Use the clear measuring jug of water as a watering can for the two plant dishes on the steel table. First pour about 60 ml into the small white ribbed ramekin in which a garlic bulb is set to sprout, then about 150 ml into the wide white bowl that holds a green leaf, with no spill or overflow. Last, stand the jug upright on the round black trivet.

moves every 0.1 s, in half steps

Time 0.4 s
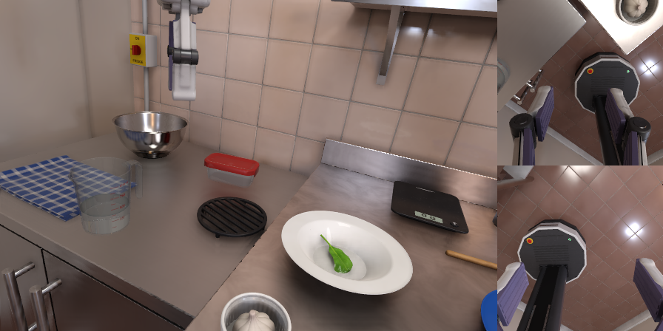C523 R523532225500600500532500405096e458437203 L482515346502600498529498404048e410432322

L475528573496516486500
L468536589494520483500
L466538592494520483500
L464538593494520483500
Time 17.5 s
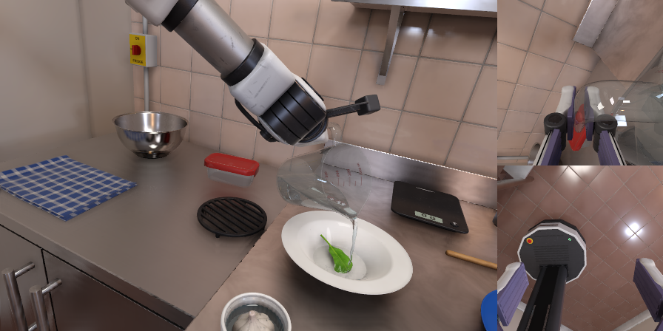C523 R523532226500600500532500405096e458436203 L538536391540532586524587456008e450477325

L498496497503500501500
L497498495
L497496495503500501500
L497496495503500501500
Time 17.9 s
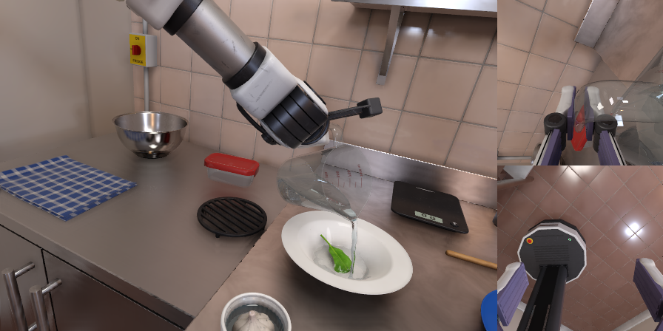C523 R523532226500600500532500405096e458436203 L539536390540531586523588458008e451478324

hold
L498496497501500502500
hold
L497496495503500501500
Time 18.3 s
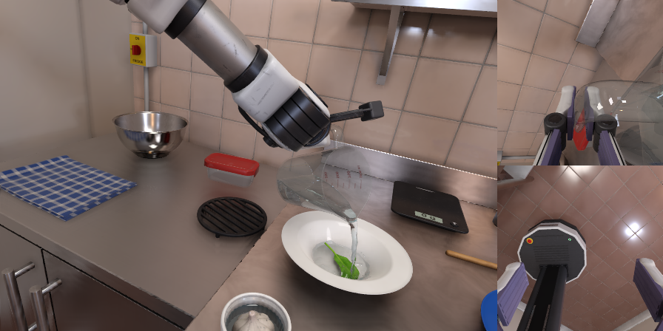C523 R523532226500600500532500405096e458436203 L539536390539530587522589459008e451479324

hold
L497496495
L498496497500500500500
hold
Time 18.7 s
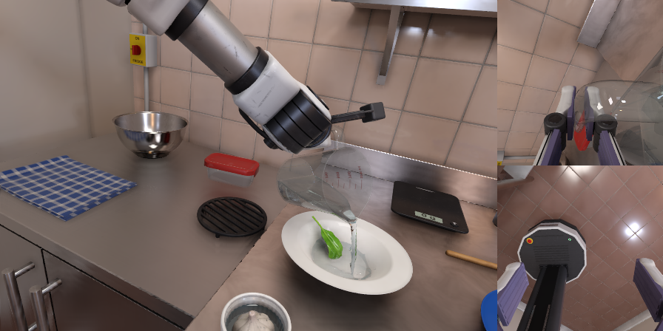C523 R523532225500600500532500405096e458436203 L539536389539529587522589460008e452479323

L494496502499500498500
L492494505495500496500
L489494509489500493500
L489494512486500492500
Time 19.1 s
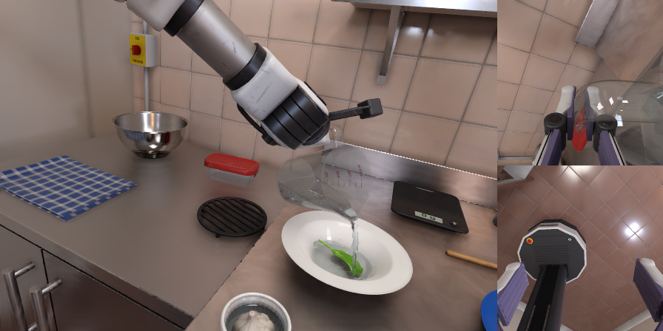C523 R523532225500600500532500405096e458436203 L538536391540532586524587457008e451477325

L487494513486500492500
L489494512486500492500
L489494509489500493500
L490496506491500496500
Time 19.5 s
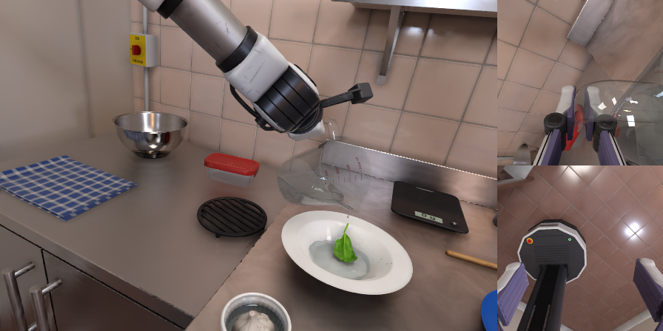C523 R523532226500600500532500405096e458436203 L537536393542538582529581448008e448474328

L494498502
L497498499499500498500
L496498498
L496496498499500498500
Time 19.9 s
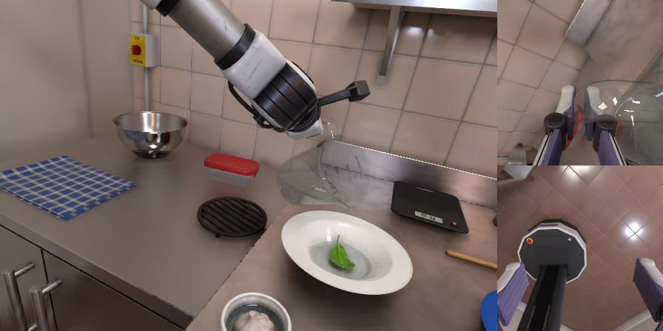C523 R523532226500600500532500405096e458436203 L537536394542539582529580447008e448474328

hold
hold
hold
hold
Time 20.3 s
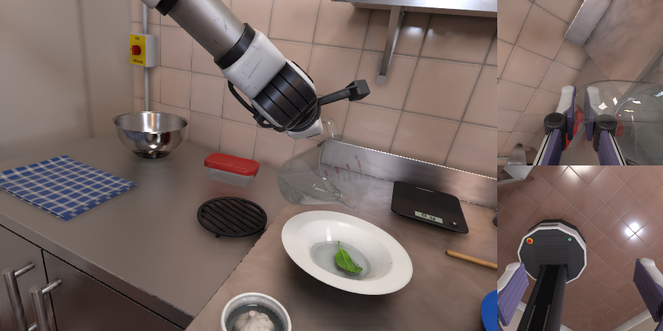C523 R523532226500600500532500405096e458436203 L537536394543539582530579447008e448474328

hold
hold
hold
hold
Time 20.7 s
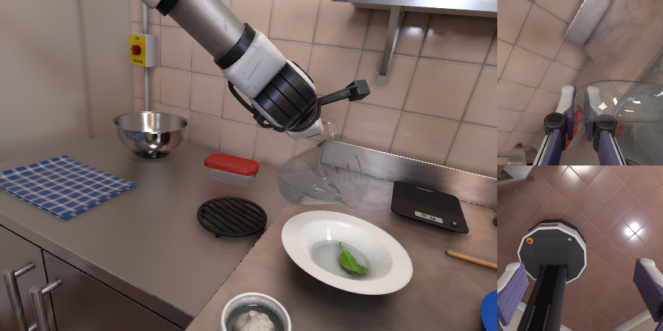C523 R523532226500600500532500405096e458436203 L537536394543539582530579447008e448474328

hold
hold
hold
hold
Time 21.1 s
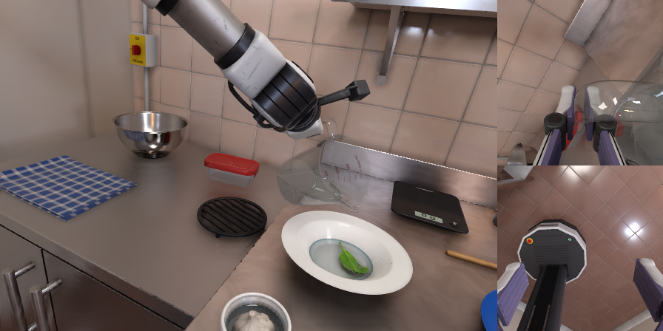C523 R523532226500600500532500405096e458436203 L537536394543539582530579447008e448474328

hold
hold
hold
L493496488504500502500
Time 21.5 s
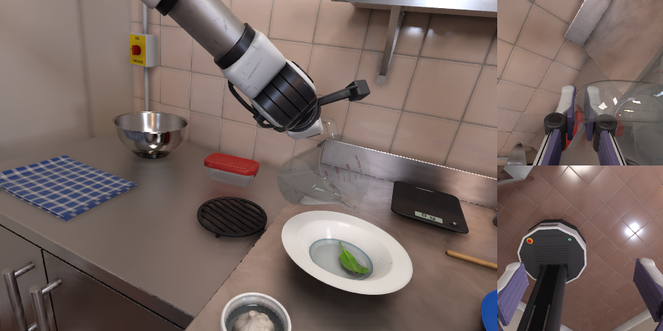C523 R523532226500600500532500405096e458436203 L537536394543539582530579447008e448474328

L490494480510500505500
L491496475514500508500
L493498474514500508500
L496500474514500508500
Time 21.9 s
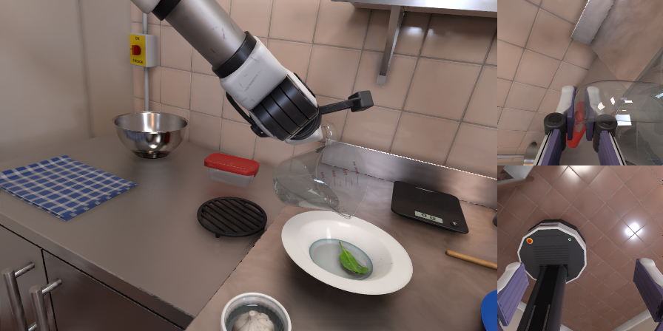C523 R523532225500600500532500405096e458436203 L536536389541533585525586455008e449474324

L497500481513500506500
L497498488508500505500
L497496492504500502500
L497496495503500501500
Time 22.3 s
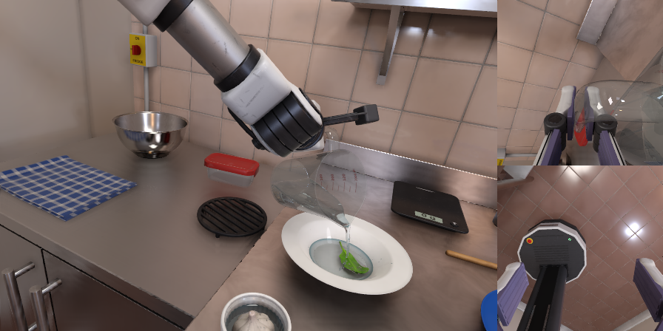C523 R523532225500600500532500405096e458436203 L536536387540529587521589461008e451476321

L497496495503500501500
L500496496503500501500
L500498496503500501500
L498498494504500502500
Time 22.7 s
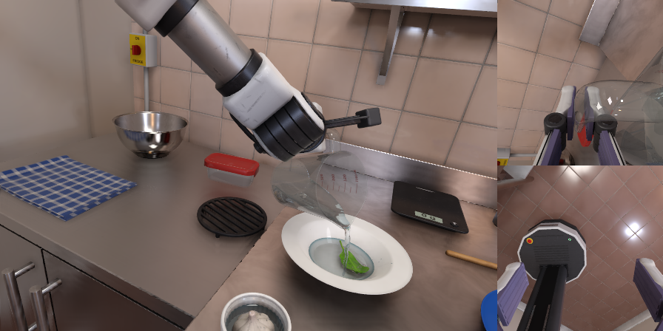C523 R523532225500600500532500405096e458436203 L536536386539527588520591463008e451477321

L498498494504500502500
L498496494503500501500
L497496495503500501500
L497496495503500501500
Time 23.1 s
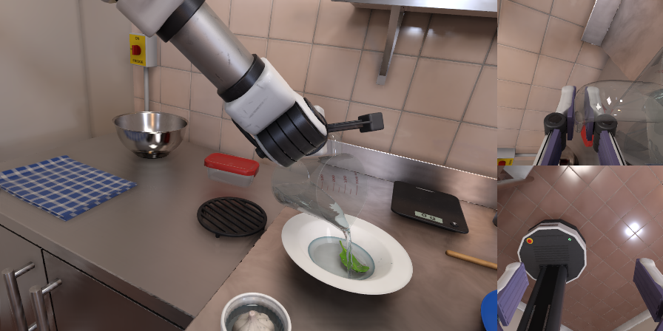C523 R523532225500600500532500405096e458436203 L537536385539525589519592466008e452478320

L497498495503500501500
L500498496503500501500
hold
L498496497501500502500
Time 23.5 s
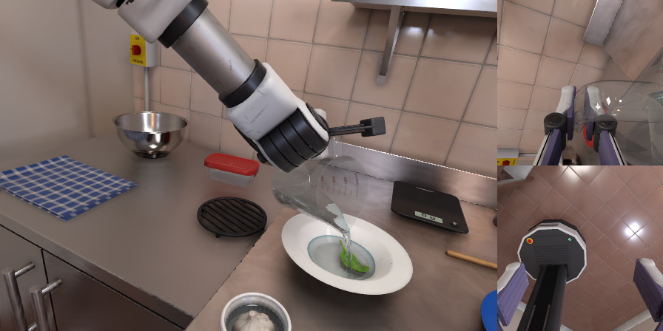C523 R523532225500600500532500405096e458436203 L537537384539524589518593468008e452479319

L497496495503500501500
L497496495503500501500
hold
L495496503496500498500
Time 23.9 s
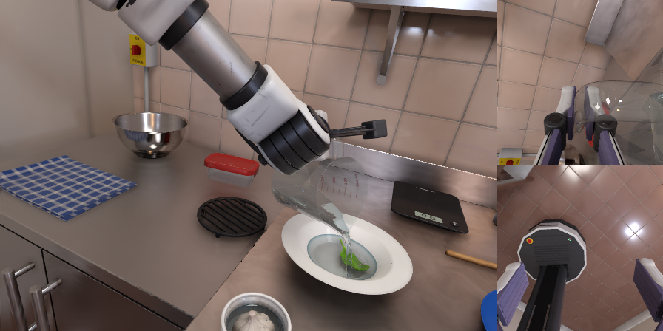C523 R523532225500600500532500405096e458436203 L537537384538523590517594469008e453479319

L492496510491500494500
L486494516487500494500
L485492517483500492500
L485492517482500490500
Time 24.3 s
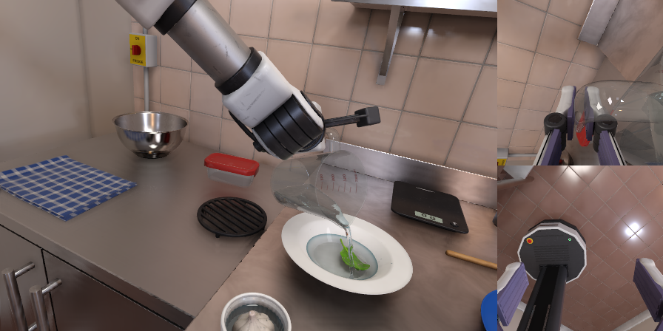C523 R523532225500600500532500405096e458436203 L536536386539528588521590462008e450475322

L487492517483500492500
L490494514486500492500
L492496510489500493500
L493496504
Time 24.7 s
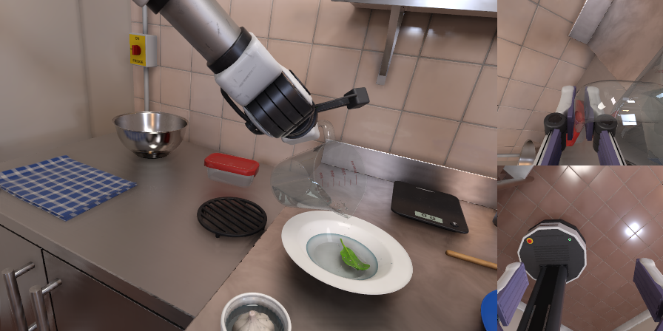C523 R523532226500600500532500405096e458436203 L534536390542536583527583451008e448472325

hold
hold
hold
hold
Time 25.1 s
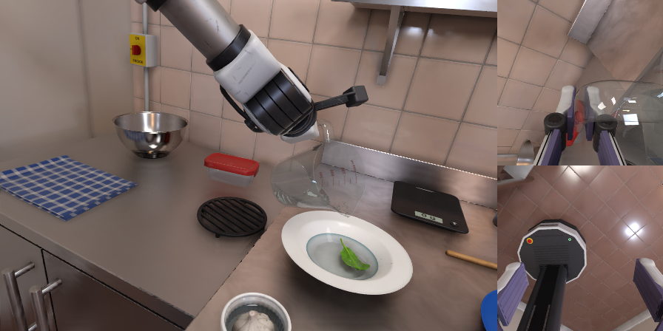C523 R523532225500600500532500405096e458436203 L534536390542536583527583450008e448471325

hold
L496498500
hold
L494498499
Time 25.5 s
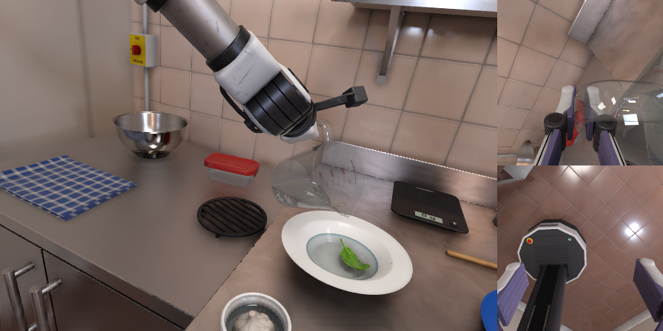C523 R523532226500600500532500405096e458436203 L534536390542536583527583450008e448472325

hold
hold
hold
hold
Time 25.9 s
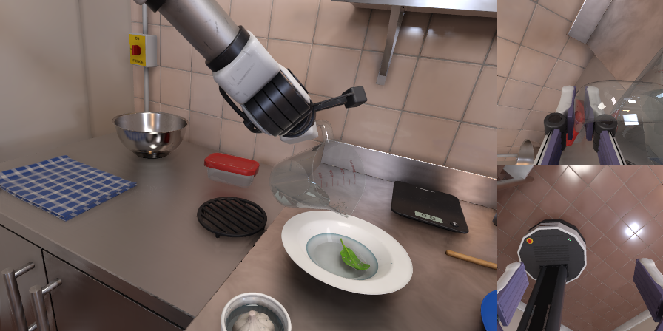C523 R523532225500600500532500405096e458436203 L534536390542536583527583450008e448471325

hold
hold
hold
hold
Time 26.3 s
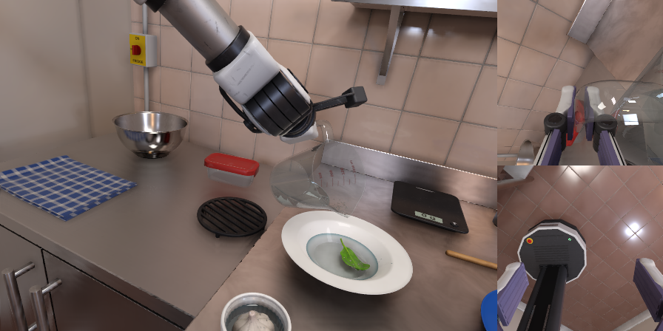C523 R523532226500600500532500405096e458436203 L534536390542536583527583450008e448471325

L489494505496498498500
L481492514491498494500
L467492526485498491500
L456492535479496489500
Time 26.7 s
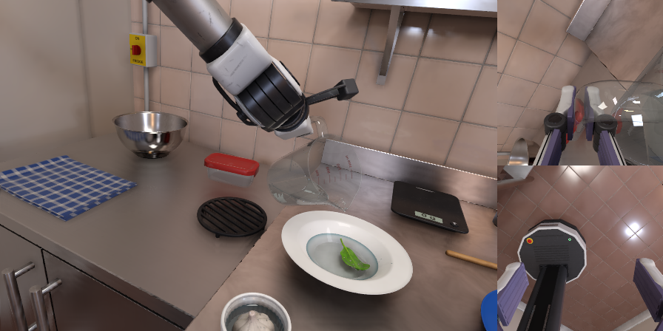C523 R523532225500600500532500405096e458436203 L530535393542540581531578446008e445468328

L447498543474492485500
L443506548473492484500
L441518549470490483500
L443526548470490483500
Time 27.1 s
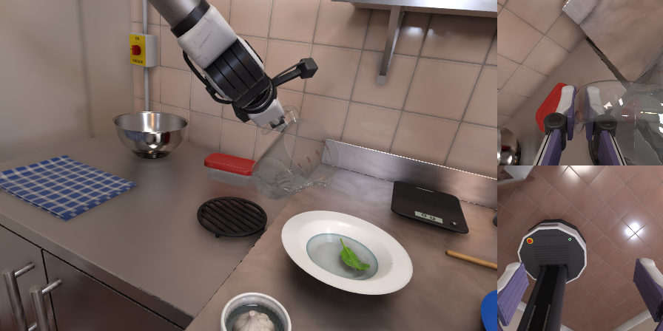C523 R523532226500600500532500405096e458436203 L519538403543551575542561434008e436462340

L444532547472488482500
L442538543474486481500
L445540540474484481500
L446546539474484481500
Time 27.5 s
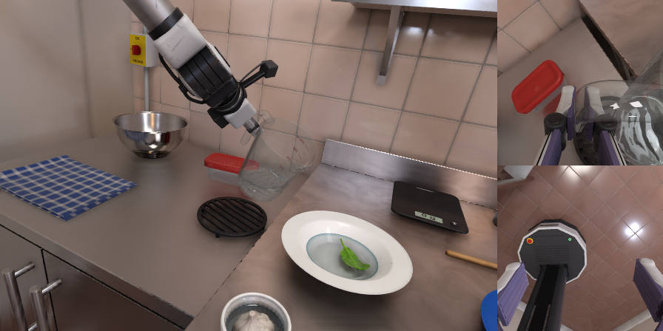C523 R523532226500600500532500405096e458436203 L508546414544559568557540428008e428462353

L447554540477482482500
L448560542479478482500
L447568543481478481500
L446572541484478482500
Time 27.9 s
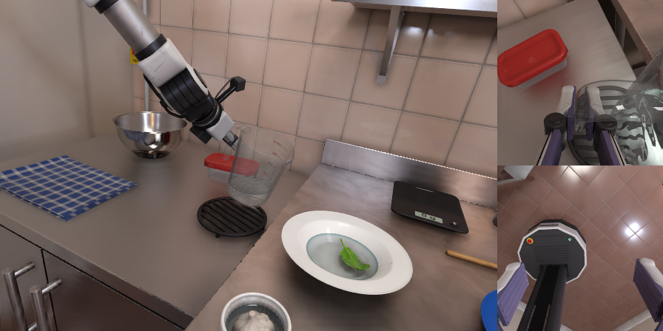C523 R523532226500600500532500405096e458436203 L497560424543563565572520433008e422469365

L444572538485478484500
L445570532487478482500
L453566523487480482500
L462560515489486486500
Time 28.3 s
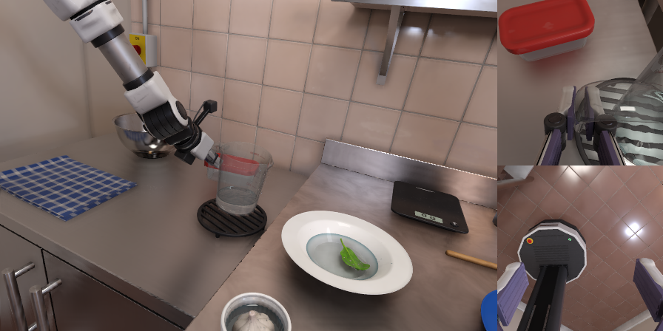C523 R523532226500600500532500405096e458436203 L486576431540564565583504445008e419479373

L475548506494492490500
L487532499497496495500
L495516496
L498506497
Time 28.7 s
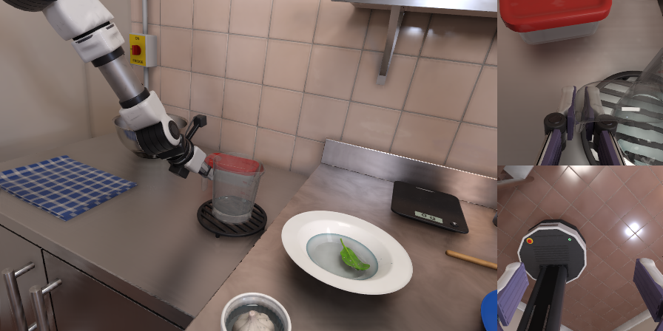C523 R523532226500600500532500405096e458436203 L483584433541564565586498448008e420485375

L498502497
hold
L498500497
hold
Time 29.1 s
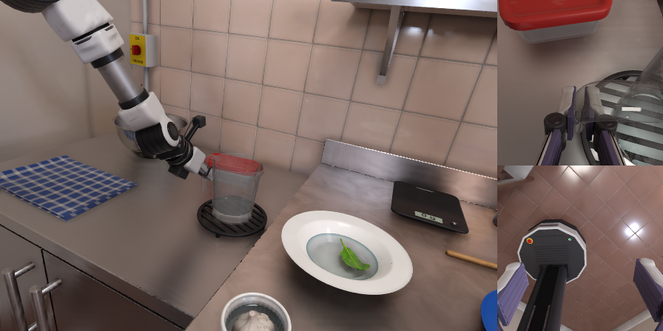C523 R523532226500600500532500405096e458437203 L483585433541564565586497448008e420485375

L498502497501500502526
hold
hold
hold
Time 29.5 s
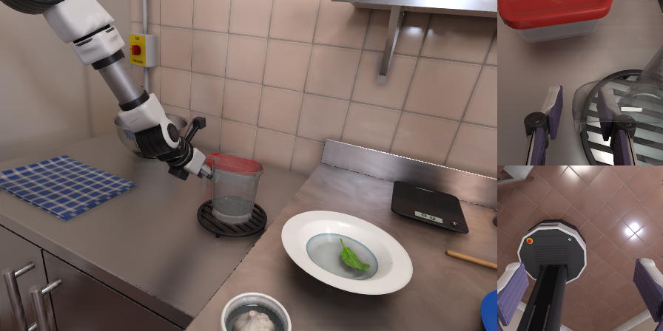C523 R523532226500600500532500405096e458437203 L483586433541564565586498448034e420486375

L497494495
L495490492
L490484485
L484472475
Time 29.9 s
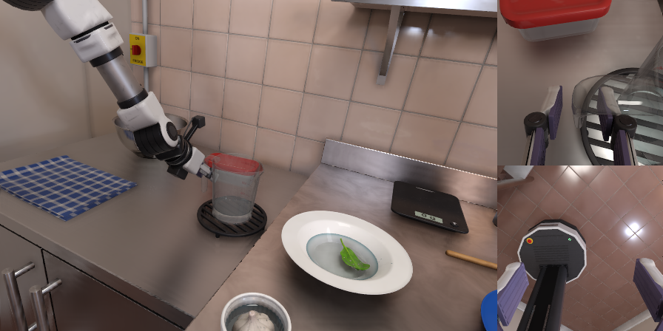C523 R523532226500600500532500405096e458436203 L482585432541564565585498448034e419484375

L475462464
L462448458
L453436459
L451436467
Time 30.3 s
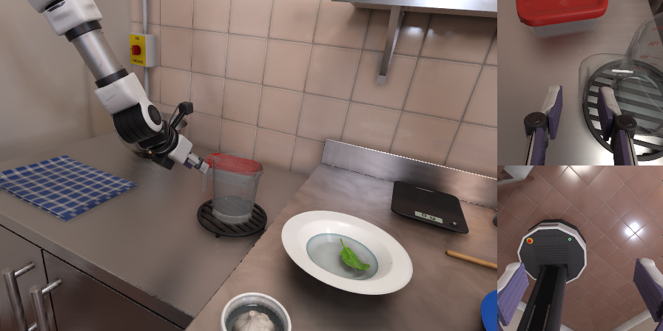C523 R523532226500600500532500405096e458436203 L475574423541564565585498448034e409473377

L455444477
L465460486
L479474492
L491486496
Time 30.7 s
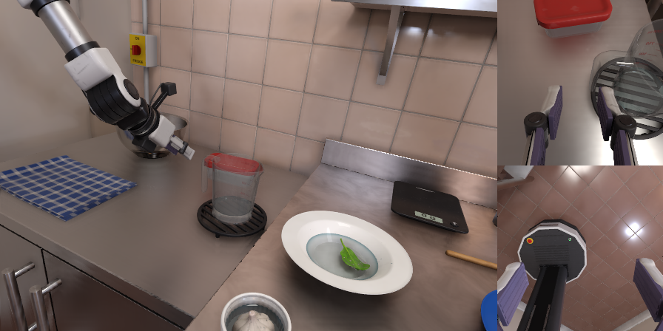C523 R523532226500600500532500405096e458437203 L467565420541564565585498448034e397468380

hold
hold
hold
hold
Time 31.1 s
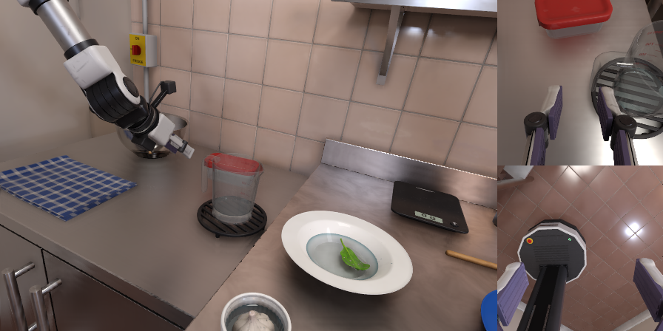C523 R523532226500600500532500405096e458437203 L467564420541564565585498448034e396467380

hold
L498496497
L500496496
hold
